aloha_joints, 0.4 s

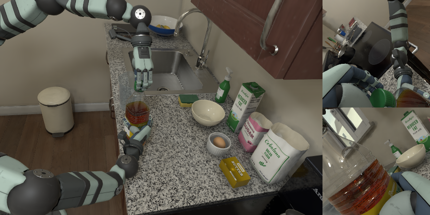R joints 83 32 53 73 -44 -22 5, 584 -21 116, -24 97 0, 97 24 1, 73, tips 13 1 106, 17 89 102, 3 84 106, -11 86 103. L joints 125 2 48 49 16 -68 -77, 584 -25 272, -1 0 -100, -7 100 0, 30, tips 12 -18 105, 18 -59 106, 3 -62 105, -10 -56 102. Torso joints 770. Camera 461 -630 680, 26 74 -62, 96 -23 13
[2.185, 0.030, 0.835, 0.847, 0.284, -1.178, -1.352, 0.38, 0.012, -0.018, 0.105, 0.018, -0.059, 0.106, 0.003, -0.062, 0.105, -0.010, -0.056, 0.102, 1.449, 0.565, 0.926, 1.272, -0.759, -0.387, 0.088, 0.90, 0.013, 0.001, 0.106, 0.017, 0.089, 0.102, 0.003, 0.084, 0.106, -0.011, 0.086, 0.103, 0.770]

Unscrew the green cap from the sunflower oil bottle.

[2.217, 0.066, 0.906, 0.945, 0.436, -1.030, -1.334, 0.16, 0.015, -0.044, 0.095, 0.017, -0.043, 0.101, 0.003, -0.052, 0.103, -0.010, -0.051, 0.101, 1.471, 0.598, 0.908, 1.382, -0.741, -0.247, 0.039, 0.72, 0.012, 0.023, 0.106, 0.017, 0.080, 0.105, 0.004, 0.069, 0.106, -0.011, 0.080, 0.104, 0.770]
